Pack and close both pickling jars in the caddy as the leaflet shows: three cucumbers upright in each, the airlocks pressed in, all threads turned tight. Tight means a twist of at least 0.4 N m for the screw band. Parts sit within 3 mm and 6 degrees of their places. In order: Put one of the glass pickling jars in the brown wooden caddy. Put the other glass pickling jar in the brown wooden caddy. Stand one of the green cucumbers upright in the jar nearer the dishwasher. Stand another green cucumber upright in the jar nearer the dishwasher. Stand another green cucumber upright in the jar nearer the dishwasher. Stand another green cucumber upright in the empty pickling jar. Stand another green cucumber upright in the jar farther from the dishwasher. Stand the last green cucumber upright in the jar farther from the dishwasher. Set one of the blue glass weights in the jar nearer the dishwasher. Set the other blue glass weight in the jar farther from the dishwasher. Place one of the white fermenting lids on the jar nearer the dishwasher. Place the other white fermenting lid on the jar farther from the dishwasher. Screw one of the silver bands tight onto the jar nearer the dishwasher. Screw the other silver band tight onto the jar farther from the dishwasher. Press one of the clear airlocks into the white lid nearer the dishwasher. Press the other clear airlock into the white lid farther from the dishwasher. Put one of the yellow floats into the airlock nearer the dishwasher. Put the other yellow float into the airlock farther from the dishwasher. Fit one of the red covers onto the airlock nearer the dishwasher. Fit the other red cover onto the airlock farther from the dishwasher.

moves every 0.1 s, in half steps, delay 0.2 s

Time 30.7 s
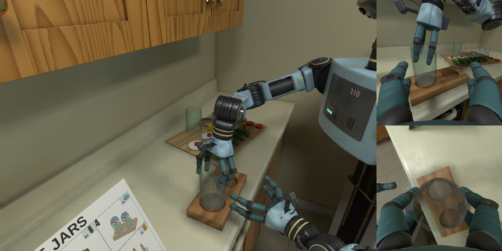C526 R515619395481597485436499576073t519456631i519545632m481545632r481455632e560581471 L542620379446500584584500554112t519566631i519434631m481434631r481566631e623584289

R503512503
R503512503
R503512503
R503512503
R503512501
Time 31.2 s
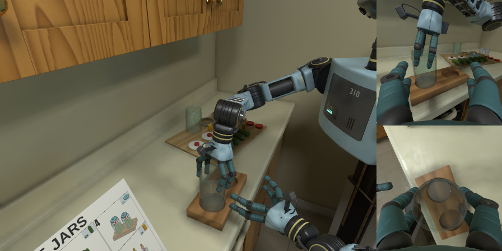C526 R516622395481597486435499576073t519456631i519545632m481545632r481455632e560582471 L542620379446500584584500554112t519566631i519434631m481434631r481566631e623584289

R503510501
R503510501
hold
hold
hold
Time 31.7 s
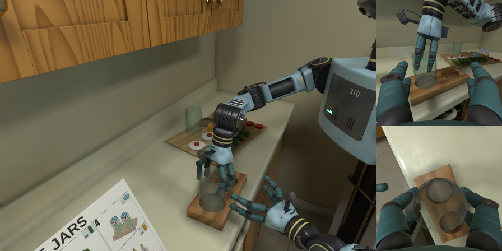C526 R516624395481597486436499576072t519456631i519545632m481545632r481455632e561583471 L542620379446500584584500554112t519566631i519434631m481434631r481566631e623584289

hold
R503498501
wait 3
Rt500508500i501486500m501485500r501514500
Rt500501500i500498500m500498500r500502500
Rt500498500i500502500m500502500r500498500
Rt500496500i500504500m500504500r500496500
Rt500491500i500507500m500507500r500492500
Rt500491500i500510500m500510500r500491500
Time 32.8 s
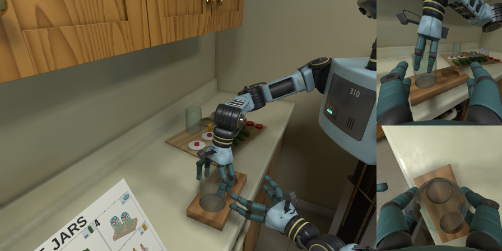C526 R516624395481597486436499576078t519453631i519547632m481548632r481453632e560583471 L542620379446500584584500554112t519566631i519434631m481434631r481566631e623584289

Ri500506500m500505500r500494500
R502500504
Ri500500499m500500499
hold
hold
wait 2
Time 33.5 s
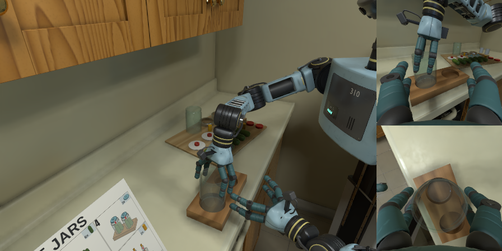C526 R516625395481597486435499576094t519445631i519555631m481555631r481445632e561583471 L542620379446500584584500554112t519566631i519434631m481434631r481566631e623584289

hold
R502498504
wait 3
R503474503
R504450505t500497500i500503500m500503500r500497499
R503430507
R502428514i500503500
R498440542
R494454574
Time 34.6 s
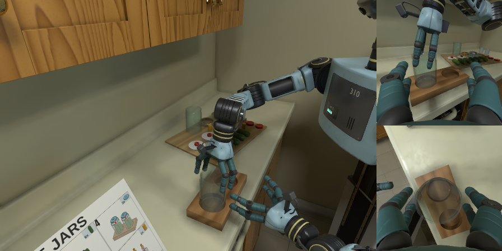C526 R516616396481597485435499576099t519442631i519557631m481558631r481443631e559580471 L542620379446500584584500554112t519566631i519434631m481434631r481566631e623584289

R490466608501500497500
R488474630503500497500e512500588
R488480641504500494500
R487484643506500493500
R487486643508500493500
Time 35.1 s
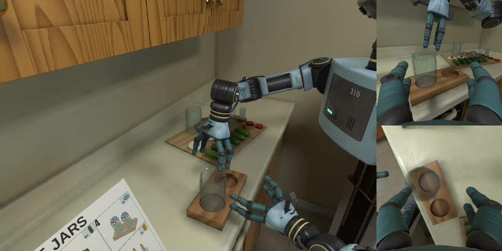C526 R514609413482597486435499576100t519442631i519558631m481558631r481442631e561578486 L542620379446500584584500554112t519566631i519434631m481434631r481566631e623584289

R487488643508500493500
R486490646507500491500
R486490646505500491500
R486492646505500491500
R488492645506500493500
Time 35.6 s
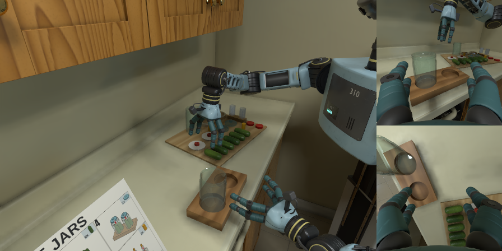C526 R510606445487599490435500576100t519442631i519558631m481558631r481442631e567576504 L542620379446500584584500554112t519566631i519434631m481434631r481566631e623584289

R488494645506500493500
R488494645506502493500
R487496643506502493500
R487496643508500493500
R487498643508500494500
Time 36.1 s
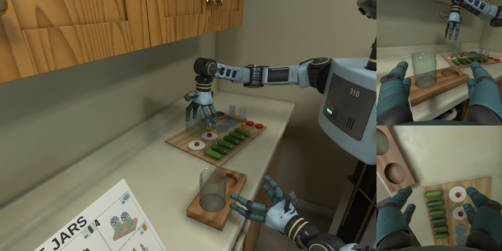C526 R508605471492599492435500576100t519442631i519558631m481558631r481442631e574573516 L542620379446500584584500554112t519566631i519434631m481434631r481566631e623584289

R486498644507500495500
R487500643507500495500
R487502642506500493500
R487506642506500493500
R488508639507500495500
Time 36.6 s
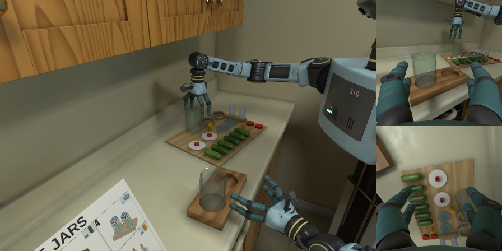C526 R504605503497600496435501576100t519442631i519558631m481558631r481442631e579569521 L542620379446500584584500554112t519566631i519434631m481434631r481566631e623584289

R488512630
R490516614506500498500
R495526582
R496532549
R498528522
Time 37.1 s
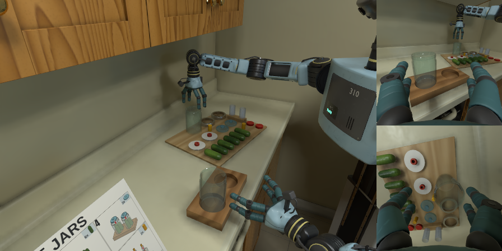C526 R502608528500600498435502576100t519442631i519558631m481558631r481442631e577566520 L542620379446500584584500554112t519566631i519434631m481434631r481566631e623584289

hold
hold
hold
hold
hold
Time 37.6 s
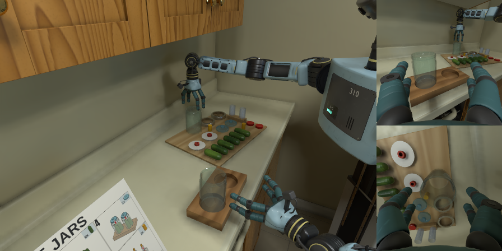C526 R501612531500600500435500576100t519442631i519558631m481558631r481442631e576567519 L542620379446500584584500554112t519566631i519434631m481434631r481566631e623584289

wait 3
R503498497
hold
R503498497
hold
hold
R505514496501502502500
R504530494
R504546494
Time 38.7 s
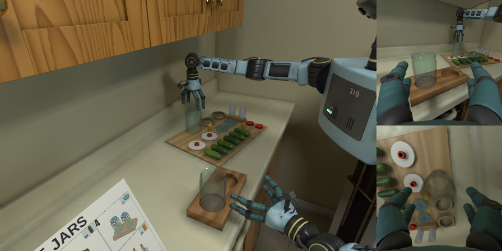C526 R501613530500600500436500577100t519442631i519558631m481558631r481442631e577567519 L542620379446500584584500554112t519566631i519434631m481434631r481566631e623584289

R505552496
R503548497
R504542498
R502532499
R504524498
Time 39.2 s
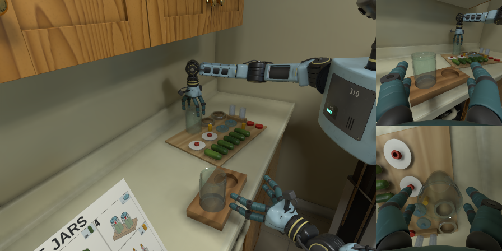C526 R501621530500600500436500577100t519442631i519558631m481558631r481442631e578571520 L542620379446500584584500554112t519566631i519434631m481434631r481566631e623584289

hold
hold
hold
Rt500505500i500493500m500493500r500507500
Rt500512500i500487500m500487500r500513500
Ri500487500m500487500r500513500
